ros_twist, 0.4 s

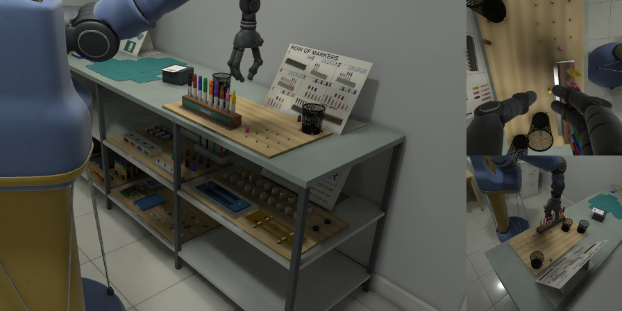R 417 -724 998, 0 1 -100, -45 89 1, 26, tips 0 -25 177, 15 23 178, -15 23 178. Base. Camera -1262 -479 1462, 90 -11 -43, -11 -99 4

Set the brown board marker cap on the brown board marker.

twist: {linear: {x: -0.016, y: -0.216, z: -0.057}, angular: {x: 0.01, y: 0.00, z: -0.43}}
gripper: {position: 0.026}
thumb: {thumb_x: 0.000, thumb_y: 0.000, thumb_z: 0.000}
index: {index_x: 0.000, index_y: 0.000, index_z: 0.000}
middle: {middle_x: 0.000, middle_y: 0.000, middle_z: 0.000}
cmd_vel: {linear: {x: 0.000, y: 0.000}, angular: {z: 0.000}}
